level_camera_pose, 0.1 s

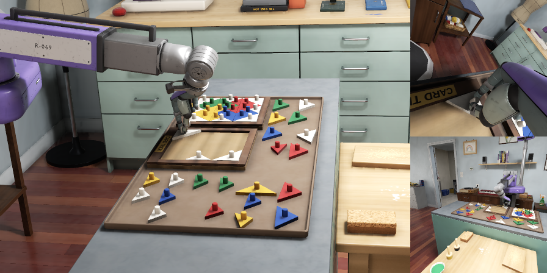R -99 647 1711, 0 100 1, -45 -1 89, 0, tips 16 39 121, 16 62 122, 7 32 74, -8 29 67, -17 31 59. Base. Camera 688, -2 37 93, 100 6 0
R475662678500600501455499589000t500500500i500500500m500500500r500500500l500500500 B500500500

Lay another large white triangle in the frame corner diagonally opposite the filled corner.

Rt500502499i500497499r500500499
